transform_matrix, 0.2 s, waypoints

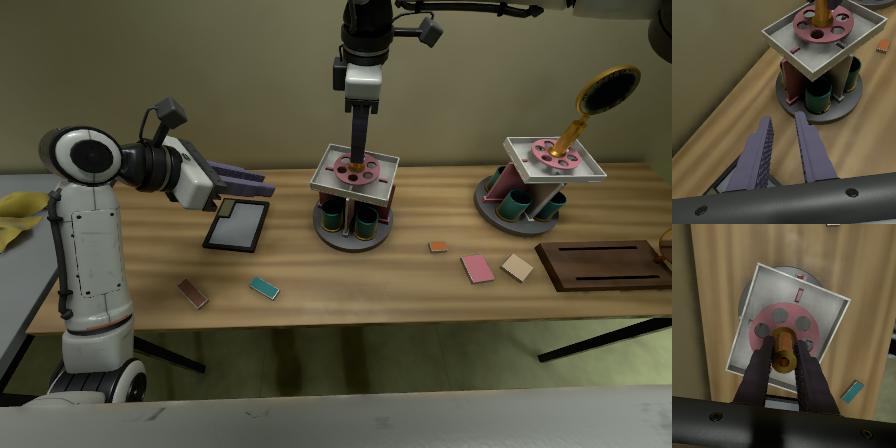R 557 -56 221, 0 0 -100, -99 12 0, 24. L 512 128 181, 46 -57 -68, -78 -62 -1, 26. Base. Camera 143 -2 563, 58 -2 -81, -3 -100 0
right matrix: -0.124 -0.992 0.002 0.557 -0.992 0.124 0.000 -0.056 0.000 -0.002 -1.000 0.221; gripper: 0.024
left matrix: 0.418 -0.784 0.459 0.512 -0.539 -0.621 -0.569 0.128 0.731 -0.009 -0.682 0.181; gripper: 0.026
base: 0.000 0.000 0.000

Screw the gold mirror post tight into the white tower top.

right matrix: -0.134 -0.991 0.002 0.557 -0.991 0.134 0.000 -0.056 -0.001 -0.002 -1.000 0.221; gripper: 0.038
left matrix: 0.418 -0.784 0.459 0.512 -0.539 -0.621 -0.569 0.128 0.731 -0.009 -0.682 0.180
